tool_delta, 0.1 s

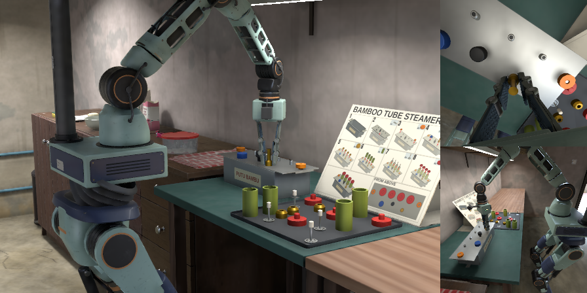R 147 387 1986, -1 100 0, 97 1 -25, 22. Base. Camera 1283, 0 17 98, 100 1 0

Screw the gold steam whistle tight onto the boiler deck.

R501501500500500555491 B500500500
